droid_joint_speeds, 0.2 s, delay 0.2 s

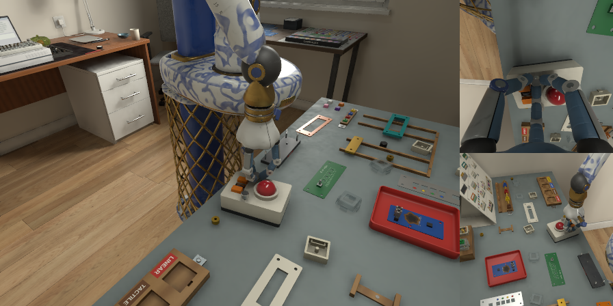R joints 71 48 42 132 -74 31 43, 332 -179 67, -1 0 -100, 98 -18 -1, 12, tips 0 -15 147, 11 8 147, -11 6 146. Torso joints 585. Base. Camera 709 -554 480, -65 51 -56, 63 78 -2

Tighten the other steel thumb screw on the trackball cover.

[-0.39, -0.18, -0.44, -0.02, 0.41, -0.31, 1.93, 1.00, 0.000, 0.000, 0.000, 0.004, -0.006, 0.005, 0.008, -0.001, 0.000, 0.000, 0.000, 0.000, 0.00]
